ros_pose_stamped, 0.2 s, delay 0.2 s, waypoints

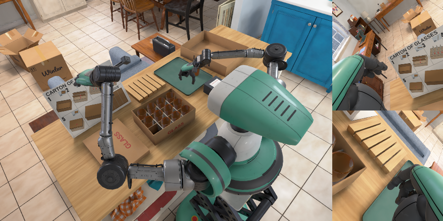R 539 -239 151, -1 0 -100, 96 29 0, 46, tips 15 5 124, 15 88 126, 6 44 74, -10 40 66, -22 40 59. L 526 308 455, 27 4 -96, -95 -17 -27, 96, tips 15 12 123, 21 -106 124, 4 -106 125, -13 -107 122, -28 -104 102. Base. Camera -150 498 1029, 51 -41 -75, -67 -74 -5
right_pose: {position: {x: 0.5391, y: -0.2393, z: 0.1513}, orientation: {x: -0.596, y: -0.803, z: 0.000, w: 0.003}}
right_gripper: {position: 0.0456}
right_thumb: {thumb_x: 0.0146, thumb_y: 0.0052, thumb_z: 0.1243}
right_index: {index_x: 0.0148, index_y: 0.0878, index_z: 0.1256}
right_middle: {middle_x: 0.0060, middle_y: 0.0438, middle_z: 0.0740}
right_ring: {ring_x: -0.0097, ring_y: 0.0402, ring_z: 0.0661}
right_little: {little_x: -0.0218, little_y: 0.0396, little_z: 0.0590}
left_pose: {position: {x: 0.5256, y: 0.3077, z: 0.4550}, orientation: {x: -0.760, y: 0.636, z: -0.089, w: 0.104}}
left_gripper: {position: 0.0960}
left_thumb: {thumb_x: 0.0150, thumb_y: 0.0120, thumb_z: 0.1231}
left_index: {index_x: 0.0211, index_y: -0.1057, index_z: 0.1242}
left_middle: {middle_x: 0.0040, middle_y: -0.1062, middle_z: 0.1253}
left_ring: {ring_x: -0.0125, ring_y: -0.1069, ring_z: 0.1215}
left_little: {little_x: -0.0281, little_y: -0.1044, little_z: 0.1022}
base: {forward: 0.0000, left: 0.0000, turn_left: 0.000}

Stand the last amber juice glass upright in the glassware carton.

right_pose: {position: {x: 0.5750, y: -0.3331, z: 0.1512}, orientation: {x: -0.634, y: -0.774, z: 0.004, w: 0.003}}
right_thumb: {thumb_x: 0.0146, thumb_y: 0.0053, thumb_z: 0.1243}
right_index: {index_x: 0.0148, index_y: 0.0883, index_z: 0.1256}
right_middle: {middle_x: 0.0060, middle_y: 0.0438, middle_z: 0.0742}
right_ring: {ring_x: -0.0097, ring_y: 0.0401, ring_z: 0.0655}
right_little: {little_x: -0.0215, little_y: 0.0395, little_z: 0.0583}
left_pose: {position: {x: 0.5252, y: 0.3080, z: 0.4559}, orientation: {x: -0.760, y: 0.636, z: -0.089, w: 0.103}}
base: {forward: -0.0002, left: -0.0002, turn_left: -0.001}
